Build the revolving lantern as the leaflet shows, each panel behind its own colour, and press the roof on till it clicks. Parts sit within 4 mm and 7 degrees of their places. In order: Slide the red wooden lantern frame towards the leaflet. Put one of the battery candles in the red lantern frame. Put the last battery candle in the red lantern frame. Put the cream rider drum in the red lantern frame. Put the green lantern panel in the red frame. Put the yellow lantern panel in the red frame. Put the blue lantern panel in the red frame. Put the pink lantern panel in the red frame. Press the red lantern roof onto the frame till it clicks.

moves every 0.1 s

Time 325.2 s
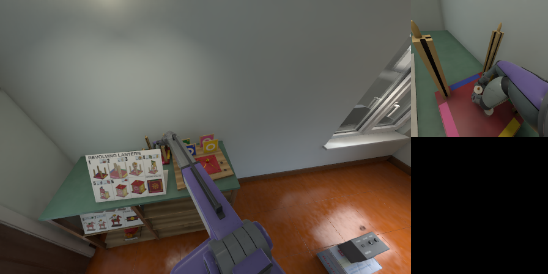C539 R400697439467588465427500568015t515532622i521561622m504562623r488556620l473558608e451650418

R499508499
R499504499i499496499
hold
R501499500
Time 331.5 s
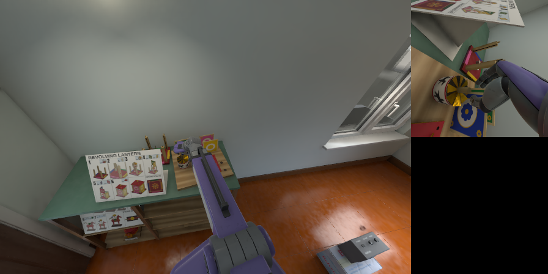C539 R459672417504587548400500509029t515526622i521569623m504570623r487570620l472572608e494625370

R501506499
R501514499500499499500
R501516499
R501515500500500500500
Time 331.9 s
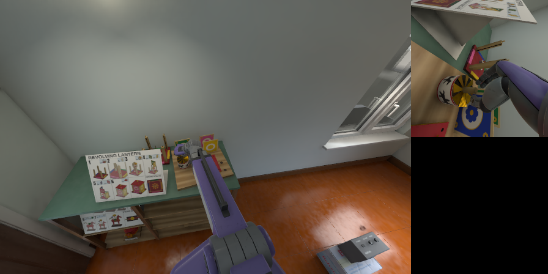C539 R460678417504587548400500508029t515526622i521569623m504570623r487570620l472572608e493629370

R501513500
R500510500
R500506499
hold
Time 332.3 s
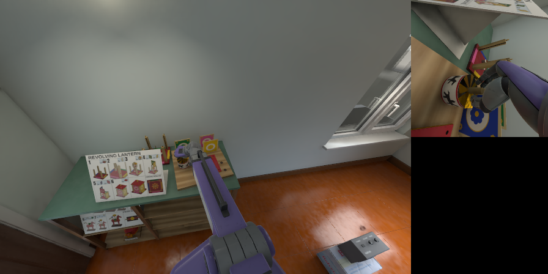C539 R460682417504587548400500509029t515526622i521569623m504570623r487570620l472572608e493633370

hold
R501499500t500501500m500499500r500498500l500501500
Rt500504500i500497500m500495500r500494500l500498500
hold
Rt500504500m500495500r500494500
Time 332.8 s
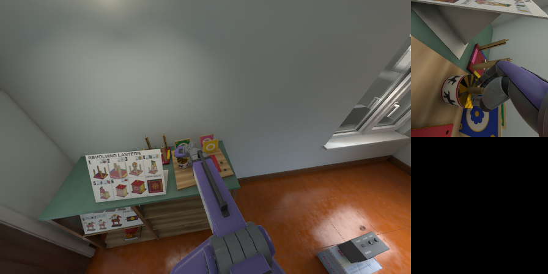C539 R460682417504587548400500509022t515529622i521567623m504565623r487565620l473570608e493633370

Rt500504500i500497500m500495500r500494500l500497500
Ri500497500m500495500r500494500l500497500
Rt500503500i500497500m500495500r500494500
Rt500503500i500497500m500495500r500494500l500498500
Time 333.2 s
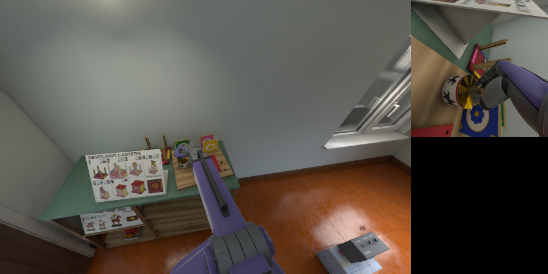C539 R460682417504587548400500509014t515533622i521563623m504560623r487558620l473567608e493633370

Rt500504500i501496499m500495500r500494500l500496500
Rt500499500m501500500r500495500l500494500
Ri500497500m500501500l500493500
Ri500500501l500493500
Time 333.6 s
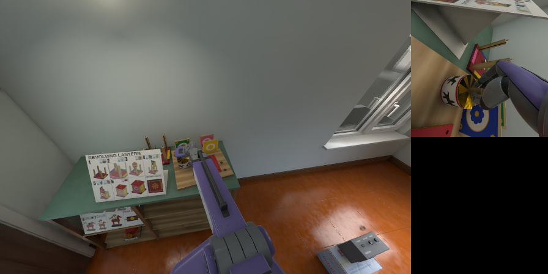C539 R460682417504587548400500509013t515532622i521560622m504560623r487552620l472561608e493633370

Rl500493499
Ri500499500l500494499
Ri500496499
Ri500495499
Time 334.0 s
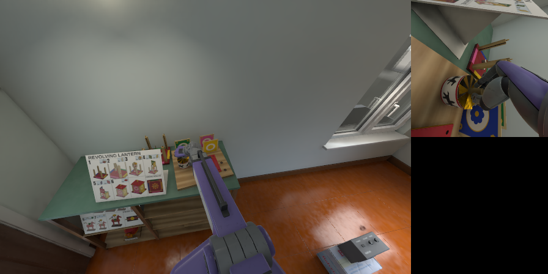C539 R460682417504587548400500509012t515532622i521558622m504560623r487552620l472554607e493633370

hold
hold
Ri500496499
Rt500507499i500498500m500497499
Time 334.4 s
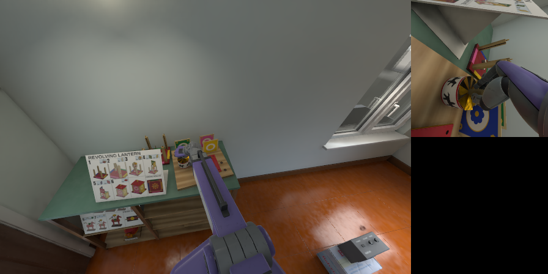C539 R460682417504587548400500509010t515531622i521554621m504560623r487552620l472554607e493633370

Rt501511497i499496499m500496498
Rt501509498r500499500l500499500
R501498500t500508498i500497499m501495498
R501491500t500508498i500496499m501494498
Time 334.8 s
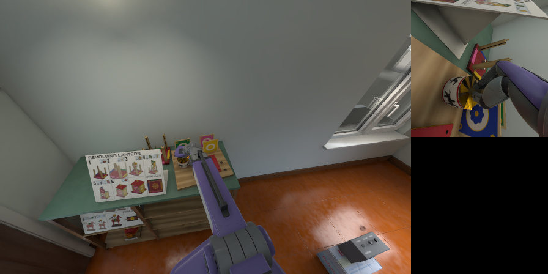C539 R460682417504588548400500509006t516535622i521553621m504559623r487551620l472553607e494633370

R500483499t500509497
R500479499t500510497i500496499m500492498r500499500l500499500
R501481500t500511496i500496498r500498500l500498500
R501488500m501491497
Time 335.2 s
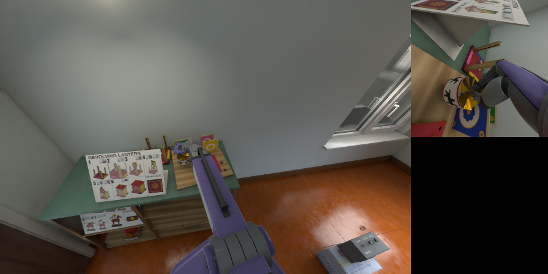C539 R460674417504587548400500509003t516536622i521550620m503559624r487550620l472552607e494626370

Rt500512496
Rm501490496r500499500l500499500
hold
R500497500t499512496m501489496
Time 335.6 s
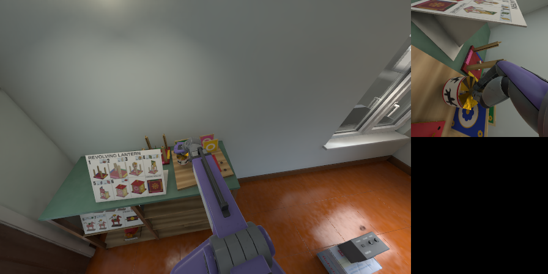C539 R460673417504587548400500509003t516537622i521550619m503559624r487548620l472551606e494626370

R500486499
R498474497500499500500m501488495
R494463493500498500500t499512495
R488456490500497500500t499513495
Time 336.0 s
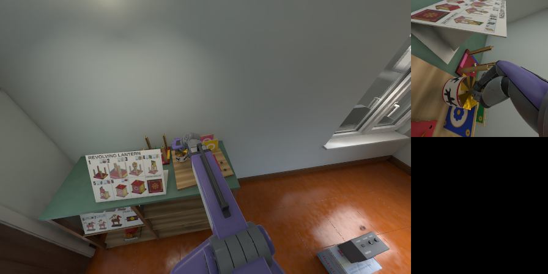C539 R458661415504588548400500507002t516537622i521550619m503559625r487548620l472551606e493617369

R480456488499497500500t499514494i499497499
R473459490499497500500m501487494
R466464498500497500500
R461469506500497501500
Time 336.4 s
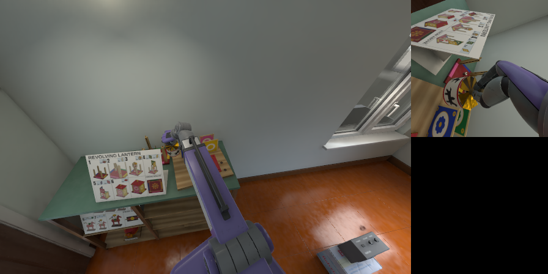C539 R444644412502588548400501502002t516538622i521550619m503559624r487548620l472551606e484603368

R459474515499496501500
R461478521500496500500
R461480526500496500500t498513495
R462482528500497501500
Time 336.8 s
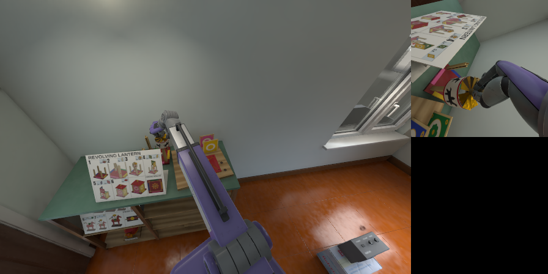C539 R427635421500588547400501497002t516538622i521550619m503559624r487548620l472551606e469594379

R461485530500497501500
R462490531500496501500t497513495i500498500m502487494
R465500530500496501500
R469508527500497501500
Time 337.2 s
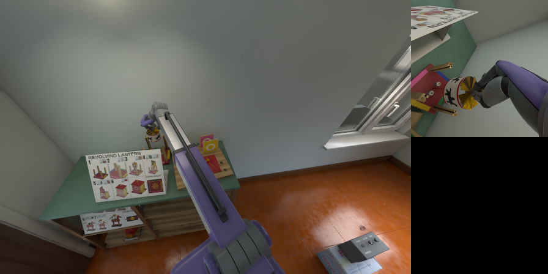C539 R410633434497589546400501492002t516537622i521550620m503559625r487548620l472551606e453590394

R480512518501498501500
R491514508501498501500
R499510501
R501505500
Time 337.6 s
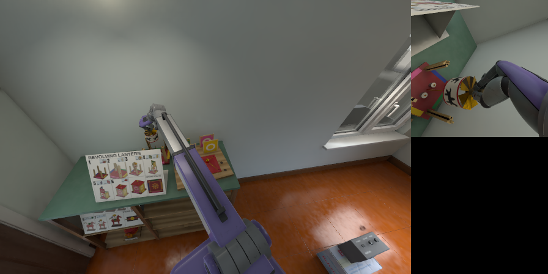C539 R406638438496589546401501489002t516537622i521550619m503559625r487548620l472551606e448595400

R501502500
hold
hold
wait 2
R502509500499500499500
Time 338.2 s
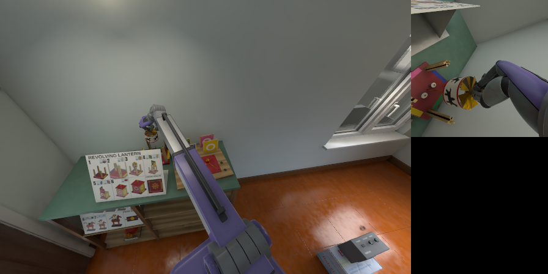C539 R405638438495589546401500489002t516537622i521550619m503559625r487548620l472551606e448596400

R502519500
R501525499498500499500t496514494i500499500m502486493
R501528498
R502533499m501487494
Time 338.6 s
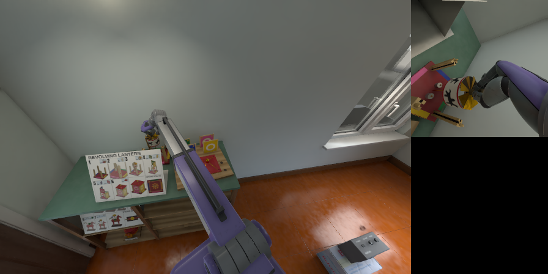C539 R406649438497590544401502489002t515537622i521549619m504560625r487548620l472551606e448604401

R502537500
R501534500
R501528499
R501520499
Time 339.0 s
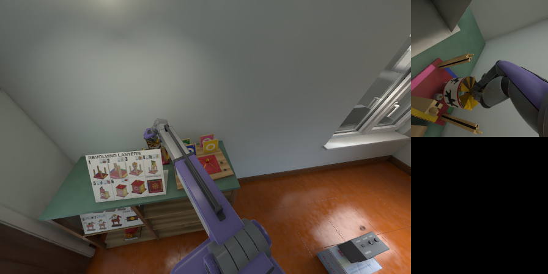C539 R406664438497590544401502489002t515537622i521549619m503560625r487548620l472551606e448617401

R501513499t497509497i500501501m502488495
R501510499
R501509499
R501509499t497510496
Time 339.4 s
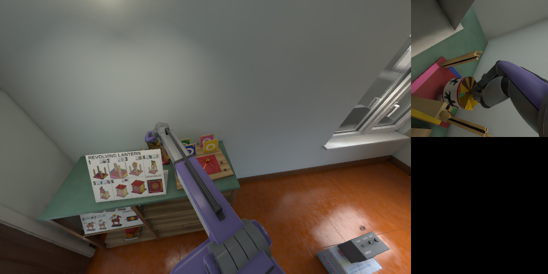C539 R406670438497590544401502489003t514536622i521550619m504560625r487548620l472551606e448622401

R502509499
R502506500
R501501500
hold
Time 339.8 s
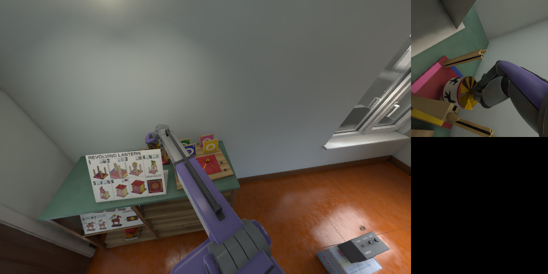C539 R406672438497590544401502489003t514536622i521550619m504560625r487548620l472551606e448624401

hold
Rt498510496i500502501
Rt498504498i501508502m500491496
Rt498490502i501521504m500505500r502494495l502498499
Rt499470503i502539503m500521502r504485482l507489493
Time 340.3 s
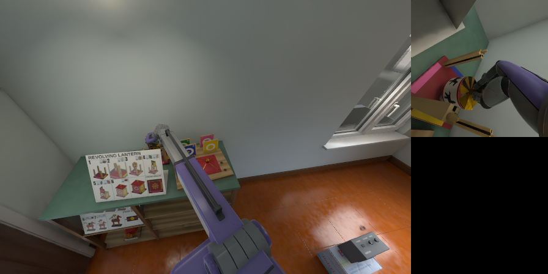C539 R406673438497590544401502489010t514534622i522558622m504560624r488547619l473550606e448624401

Rt499464502i502545498m500542500r504483467l510483479
Rt502464498m502536499r502490465l509485469
Rr501497477l504491471
Rt502490497i500506498m502511497r499501491l501498485
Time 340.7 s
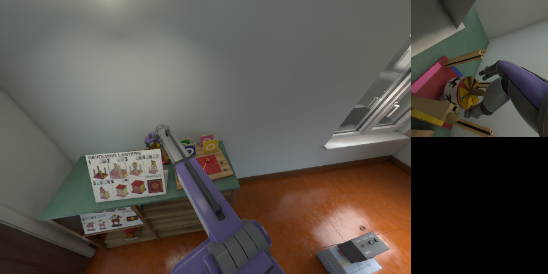C539 R406673438497590544401502489091t514494623i524601620m505599625r492530581l481532579e448624401

Rt501495498l501500493
R501497499t500500499i500498501m500502499r499501498l501501497
R501488499t500504500i500494502m500496500
R502479500t500508500i500491502m500492500r500500498
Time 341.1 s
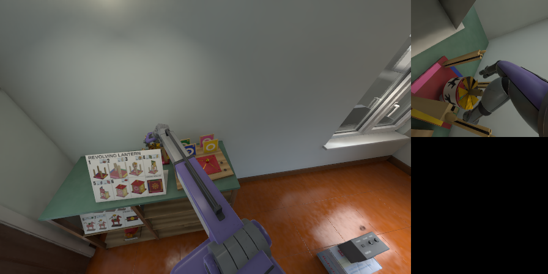C539 R406671438497590544401502489093t515492622i524601620m506603623r491531579l482532571e448622401

R504472501498503499500t500510500i500490502m500489500
R507469502497507499500t500511500i500490502m500489500
R513476503495511500500t500511500i500493501m500489500
R519485505493515501500t500511500i500492501m500489500
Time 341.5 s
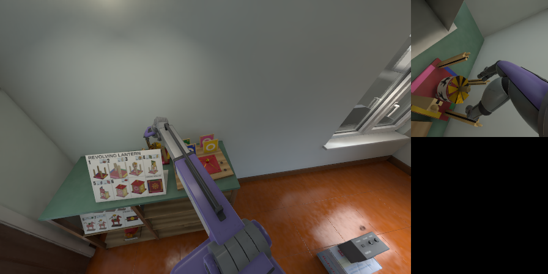C539 R409660439502592540400502499070t515505622i524589623m506590623r491531578l482532570e449612401

R523492507492517501500t500509500i500491500m500488500
R523495507492517501500t500507500i500489500m500488500
R523496507492517502500t500505500i500489500m500488500
R523497507492517503500t500505500i500489500m500489500
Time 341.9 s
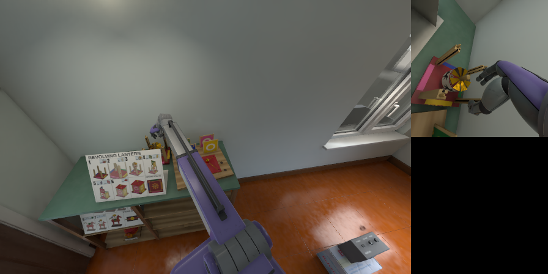C539 R418657442508596527403502524047t515515622i524577623m506576623r491531578l482532570e454609403

R523498507492516503500t500506500i500489500m500489500
R523499506493516503500t499507500i500489500m500494500
R524499507493517503500t499508500i500496500m500494500
R524499507493517504500t500508500i500495500m500496500
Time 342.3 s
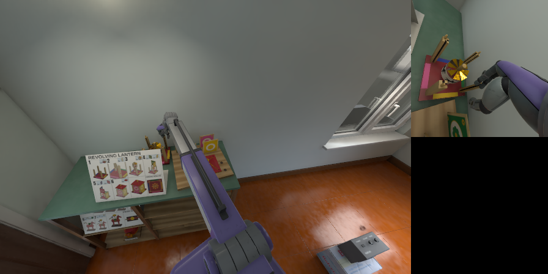C539 R428657444509599513412501547028t515522622i524565623m506566623r491531578l482532570e461608405

R524498506494517505500t500509500
R524498506494516505500t500502500i500498500
R523499506494516505500t500506498i500495499m500496498r500500498l501500499
R524499507495517505500t500502500i500499500m500499500r500500499l501500500
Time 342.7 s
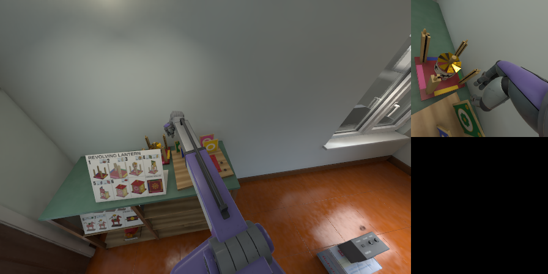C539 R438657447503600502427501568018t515529622i524562623m506562623r491531578l482532570e469608407

R524500506495517506500t500501500
R525500506495517506500t500505499i500498500m500498500r500500499l501500500
R524502506496516507500t500501500i500501500m500501500r500500501l500500501
R523504505497516507500t500502500r500500501
